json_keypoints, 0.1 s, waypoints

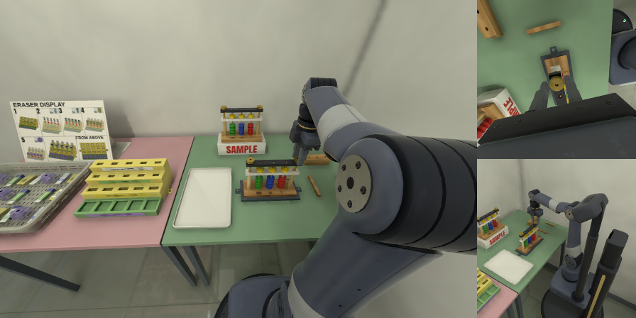R 446 -73 177, 0 0 -100, -100 -7 0, 34. Base. Camera 25 150 539, 76 -3 -65, -3 -100 0
{"arm": {"points": [446.2, -73.4, 297.4, 472.8, -71.7, 177.4, 419.3, -75.3, 177.4]}, "base": [0.0, 0.0, 0.000]}

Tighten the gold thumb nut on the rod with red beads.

{"arm": {"points": [446.4, -74.7, 297.7, 469.2, -60.5, 177.7, 422.7, -87.2, 177.6]}, "base": [0.2, -0.5, 0.000]}
